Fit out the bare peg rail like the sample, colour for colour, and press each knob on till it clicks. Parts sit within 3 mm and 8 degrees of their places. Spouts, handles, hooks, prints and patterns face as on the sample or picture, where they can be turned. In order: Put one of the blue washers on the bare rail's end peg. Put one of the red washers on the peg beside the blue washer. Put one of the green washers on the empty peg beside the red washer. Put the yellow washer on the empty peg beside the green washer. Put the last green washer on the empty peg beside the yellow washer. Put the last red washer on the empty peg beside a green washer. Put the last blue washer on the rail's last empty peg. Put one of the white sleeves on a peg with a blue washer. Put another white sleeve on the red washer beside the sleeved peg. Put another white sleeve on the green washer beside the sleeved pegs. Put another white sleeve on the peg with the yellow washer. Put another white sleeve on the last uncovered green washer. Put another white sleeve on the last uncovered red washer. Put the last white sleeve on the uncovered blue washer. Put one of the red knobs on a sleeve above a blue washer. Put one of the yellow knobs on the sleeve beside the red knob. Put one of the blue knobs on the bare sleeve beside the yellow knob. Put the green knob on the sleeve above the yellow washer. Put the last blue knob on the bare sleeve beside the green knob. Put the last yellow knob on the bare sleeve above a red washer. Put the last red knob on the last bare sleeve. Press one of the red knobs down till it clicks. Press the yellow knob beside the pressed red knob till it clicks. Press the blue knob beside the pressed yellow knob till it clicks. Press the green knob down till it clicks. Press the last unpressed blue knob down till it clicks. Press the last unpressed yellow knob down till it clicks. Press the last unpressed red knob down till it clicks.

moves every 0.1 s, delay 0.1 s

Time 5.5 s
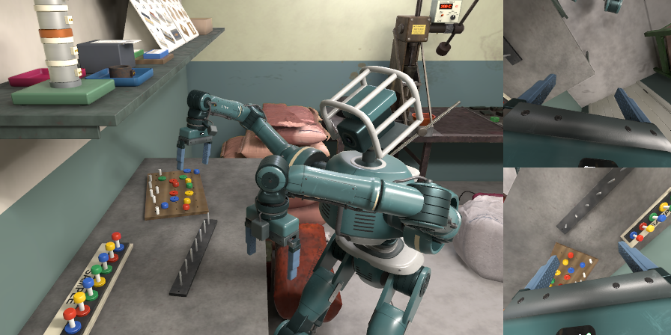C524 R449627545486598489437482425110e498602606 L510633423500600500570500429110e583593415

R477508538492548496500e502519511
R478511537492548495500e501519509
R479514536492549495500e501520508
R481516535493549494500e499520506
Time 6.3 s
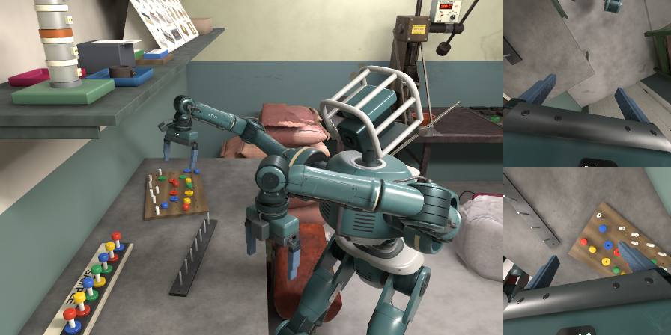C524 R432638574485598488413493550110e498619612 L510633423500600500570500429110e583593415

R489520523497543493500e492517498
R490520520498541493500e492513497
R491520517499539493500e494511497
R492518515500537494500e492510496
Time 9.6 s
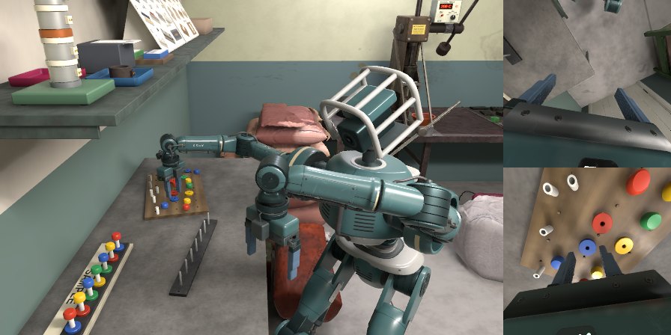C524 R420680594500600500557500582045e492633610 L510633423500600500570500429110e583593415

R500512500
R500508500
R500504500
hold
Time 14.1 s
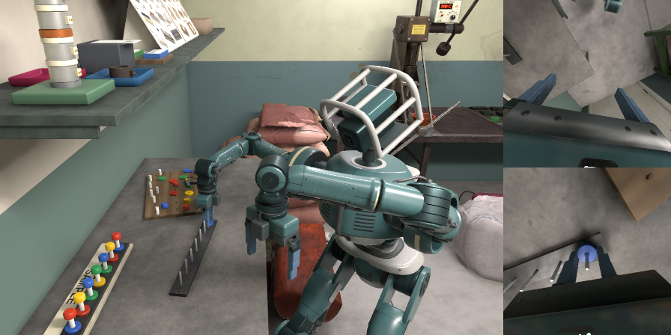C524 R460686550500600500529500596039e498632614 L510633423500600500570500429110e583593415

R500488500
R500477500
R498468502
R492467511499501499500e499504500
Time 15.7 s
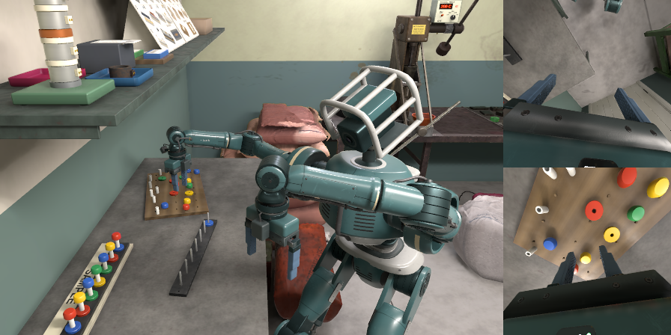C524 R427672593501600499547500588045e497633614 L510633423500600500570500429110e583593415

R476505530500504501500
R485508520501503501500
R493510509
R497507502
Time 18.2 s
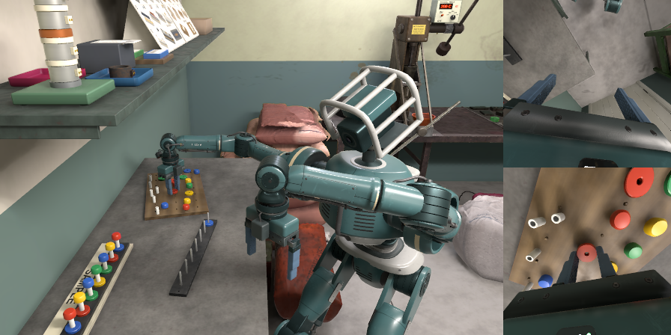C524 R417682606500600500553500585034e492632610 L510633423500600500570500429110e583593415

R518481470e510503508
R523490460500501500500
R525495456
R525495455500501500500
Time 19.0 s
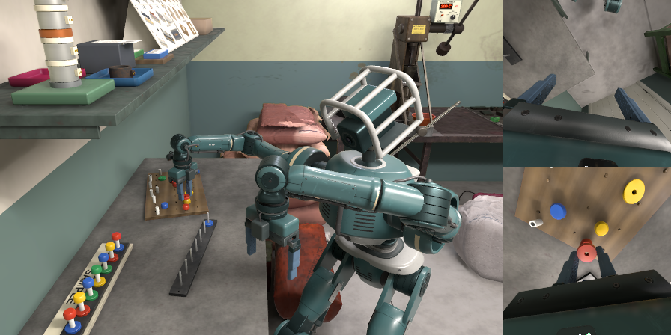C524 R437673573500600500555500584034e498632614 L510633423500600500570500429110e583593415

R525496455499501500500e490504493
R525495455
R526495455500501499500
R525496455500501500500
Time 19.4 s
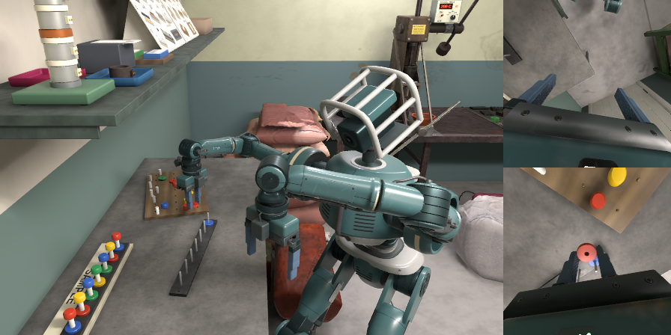C524 R446671556499600500555500583034e494633611 L510633423500600500570500429110e583593415

R523497460500501500500
R519498466
R512503478
R506508489
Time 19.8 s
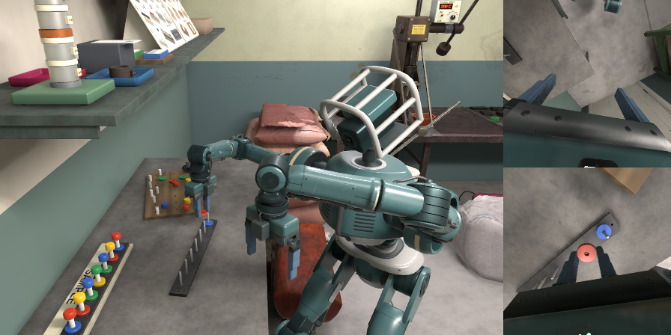C524 R457670537500600501556500583034e486633605 L510633423500600500570500429110e583593415

R502507497
hold
hold
hold
R500503500
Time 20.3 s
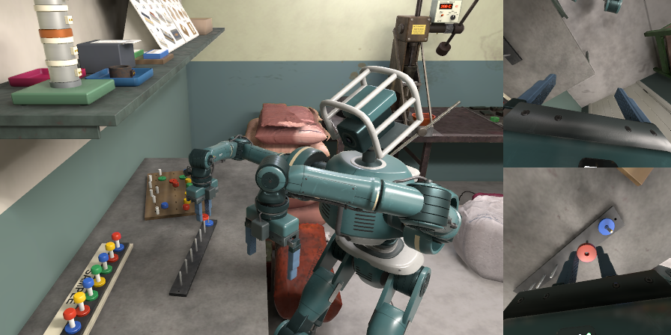C524 R458672536500600500557500582034e485633604 L510633423500600500570500429110e583593415

R500506500
R500508500
R500509500
R500513500
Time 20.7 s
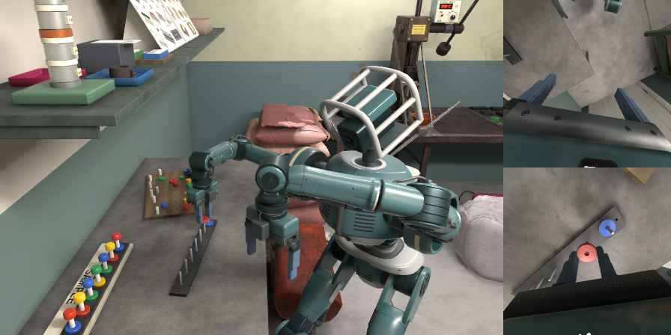C524 R458675536500600500557500582034e485633604 L510633423500600500570500429110e583593415

R499519500
R499522500
R499520500
R500516500
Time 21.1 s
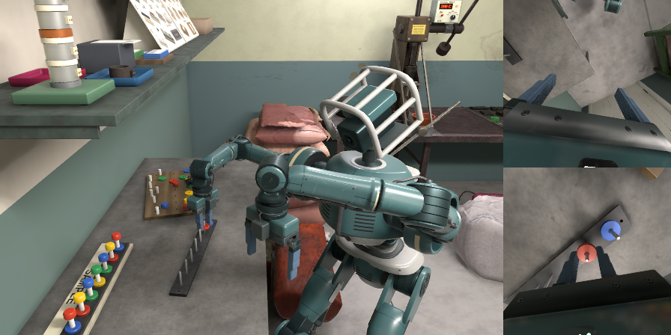C524 R458682536500600500557500582034e486633605 L510633423500600500570500429110e583593415

R500510500
R500505500
hold
hold
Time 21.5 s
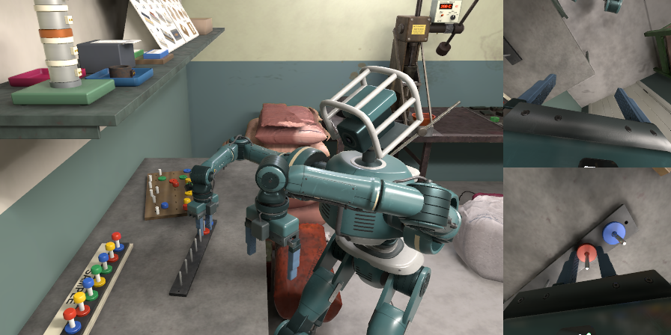C524 R458686536500600500557500582034e486633605 L510633423500600500570500429110e583593415

hold
R500500500499500500511
R500499500
R501494501
R500486501
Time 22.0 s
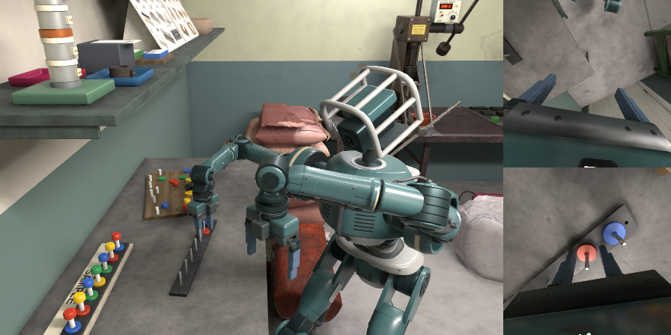C524 R458686536500600499557501582045e487633605 L510633423500600500570500429110e583593415

R500475500
R499466502
R496464512501499501500
R492469525502498502500
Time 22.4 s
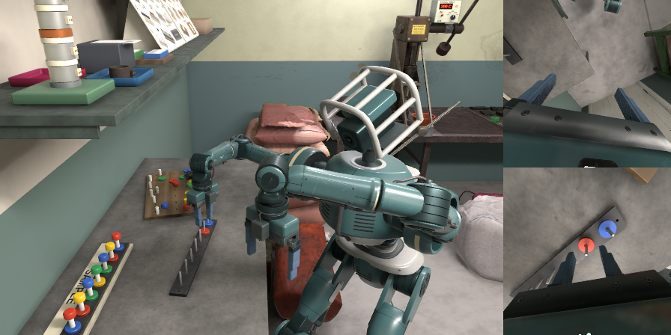C524 R458674537500600499556501583045e487633605 L510633423500600500570500429110e583593415

R488483537502496502500e517501516
R485496545502494503500e523503520
R484502549503494504500
R485502549503494504500
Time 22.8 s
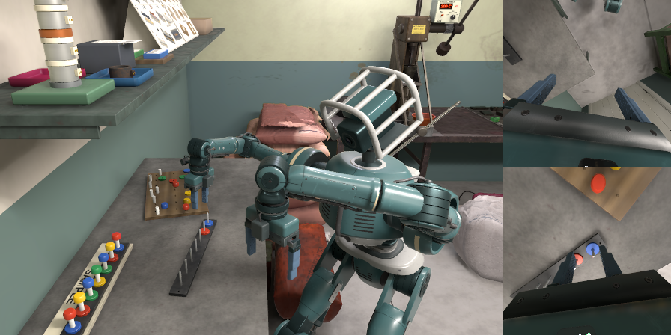C524 R453668551496600502552501586045e494633611 L510633423500600500570500429110e583593415

R484502549502494503500
R484502549502494503500
R484503549502494504500e523501512
R485503548503494504500e521503510
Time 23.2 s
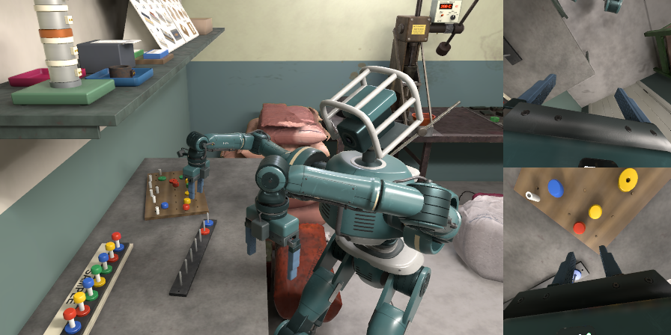C524 R446669572490599504544501590045e505633618 L510633423500600500570500429110e583593415

R484502548502494504500e518502508
R484502549502494504500e515501506
R484502549502494505500e513501505
R484502548502494505500e511501504
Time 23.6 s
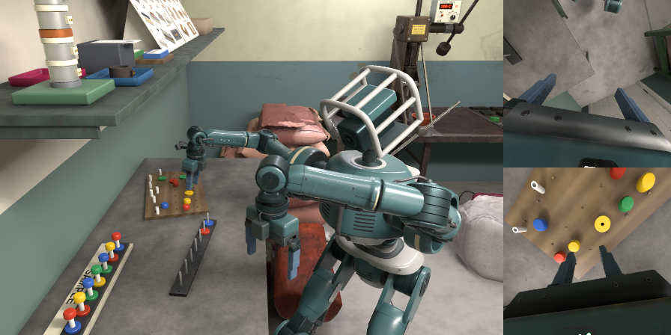C524 R438670596483598506535500594045e513634622 L510633423500600500570500429110e583593415

R484502548502494504500e509502503
R484502548502494504500
R484502549501494504500
R484502549501494505500
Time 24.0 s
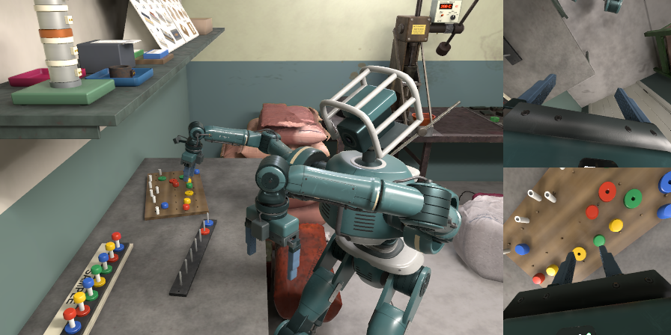C524 R431671617476597506526500597045e516634623 L510633423500600500570500429110e583593415

R484503548501494505500e494502499
R484503547501494504500e489504496
R484503544501494504500e485504494
R485503538501495504500
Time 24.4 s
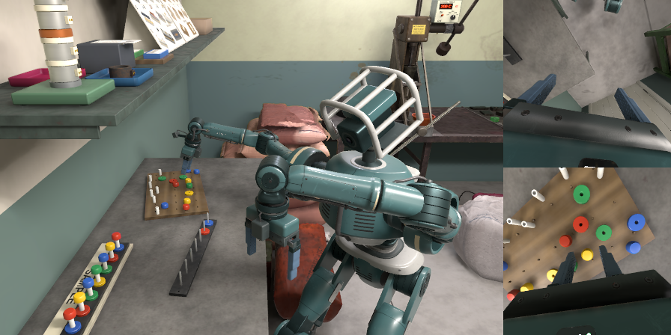C524 R424672638470595505518501598045e514635622 L510633423500600500570500429110e583593415

R490506525501497503500
R495509511
R498507502
hold
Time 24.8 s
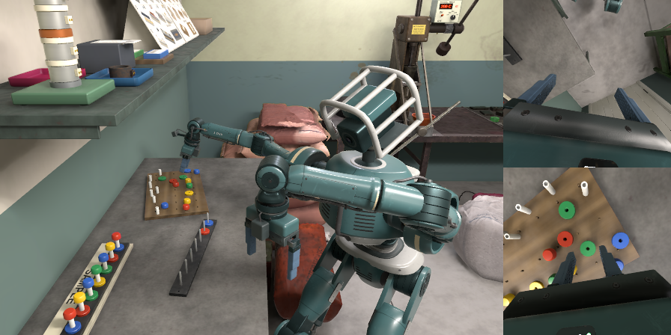C524 R420675647466594504514501599045e509635620 L510633423500600500570500429110e583593415

hold
hold
R498503500
R497508500
R496514500500499500500
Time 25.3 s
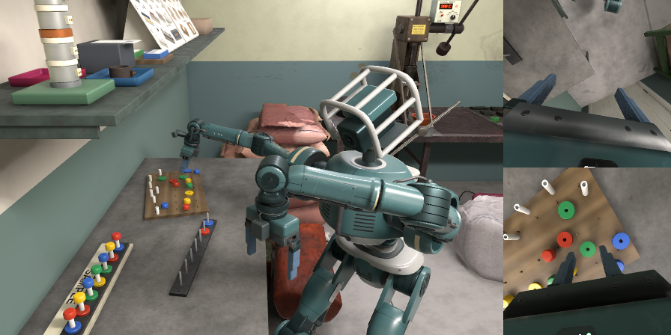C524 R420676647466594504514500599045e509636620 L510633423500600500570500429110e583593415

R497517499
R499515499
R500511500
hold
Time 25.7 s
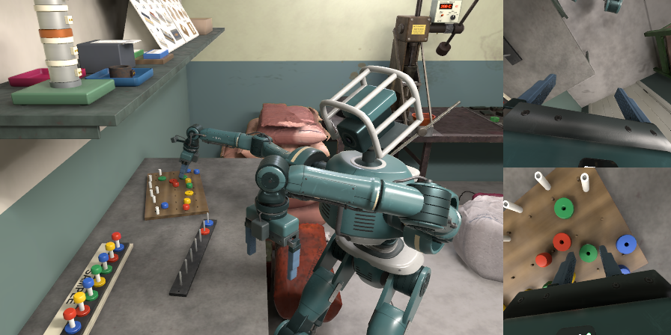C524 R419682647466594504513500599045e508637620 L510633423500600500570500429110e583593415

hold
hold
R500500500500500500484
hold
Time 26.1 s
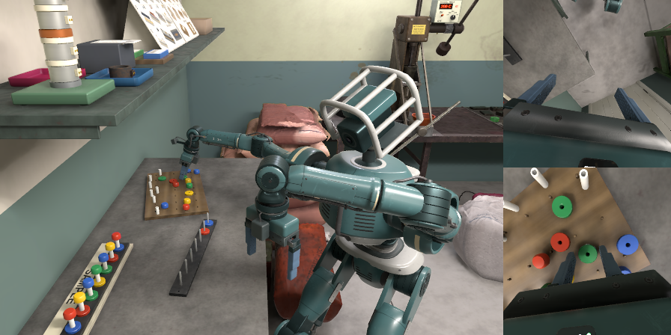C524 R419683647466594504513500599045e508637620 L510633423500600500570500429110e583593415

hold
hold
R500497499
R501491499
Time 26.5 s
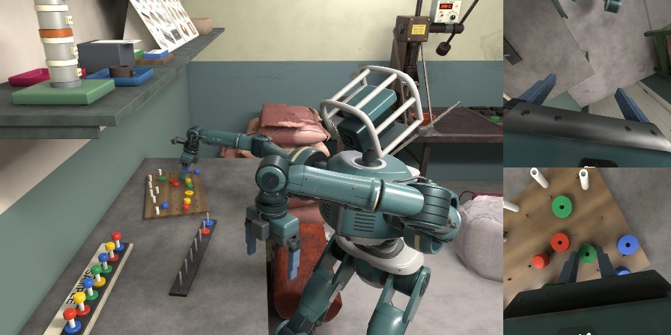C524 R419684647466594504513500599033e508637620 L510633423500600500570500429110e583593415

R502484494
R505478484
R509479470e516500506
R512486459e519503507
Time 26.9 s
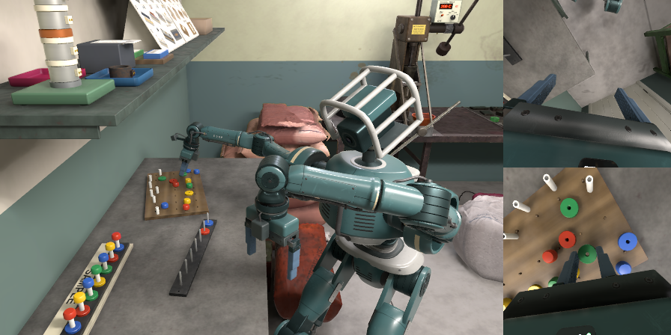C524 R420677643466594504513500599033e510635621 L510633423500600500570500429110e583593415

R513493452500500500500
R514497449
R515498449
R515497449e507501502
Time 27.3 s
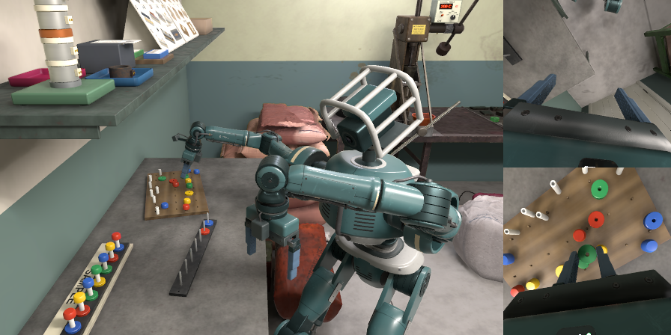C524 R426673624466594505513500599033e518636624 L510633423500600500570500429110e583593414

R514497449e504502501
R514497449e500501500
R514496448500500500500e496500499
R514496448
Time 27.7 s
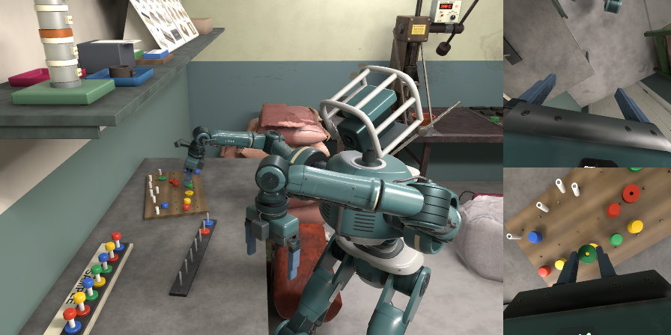C524 R432672602466594505513500599033e520636624 L510633423500600500570500429110e583593415

R514497449
R514497449499500500500
R514497449
R514496449e475500491
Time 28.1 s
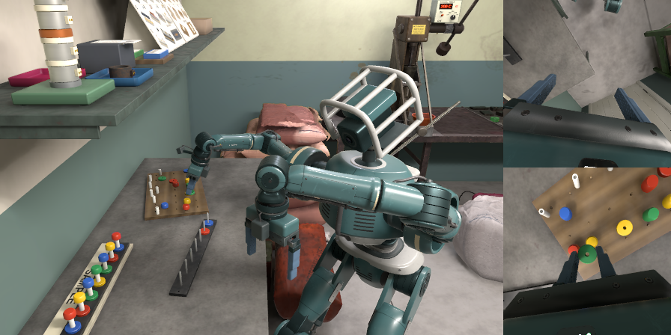C524 R439670580466594505513500599033e515634623 L510633423500600500570500429110e583593415

R514497449e470501487
R514497449e467500484
R514496449
R514496449
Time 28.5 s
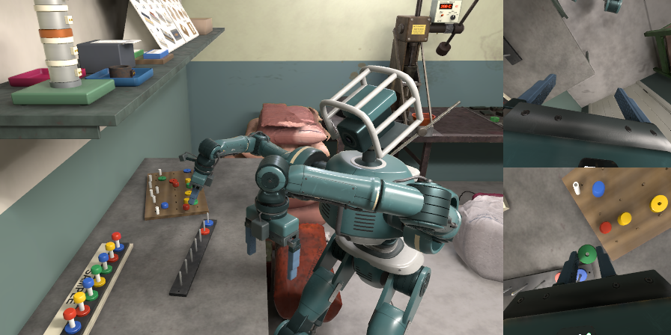C524 R445669558466594505513500599033e503634617 L510633423500600500570500429110e583593415

R515497449
R515497449
R514498452499500501500
R512501456
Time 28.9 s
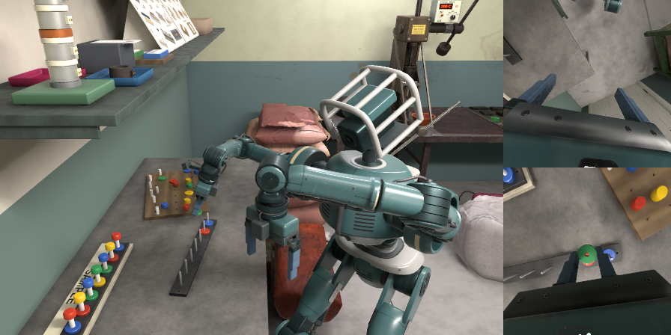C524 R452667536467594505513500599033e486633605 L510633423500600500570500429110e583593415

R509505468
R504510483
R501510495
hold
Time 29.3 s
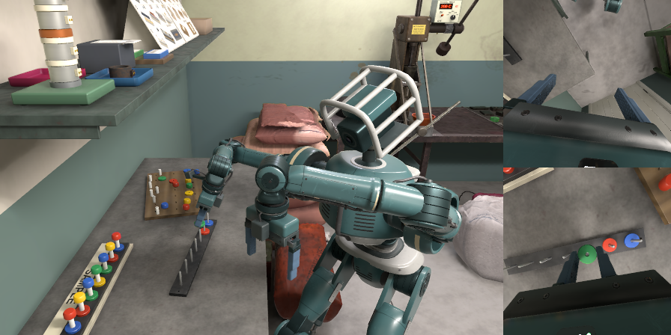C524 R456669523466594504513500599033e477633593 L510633423500600500570500429110e583593415

hold
hold
R500502500
R499505500
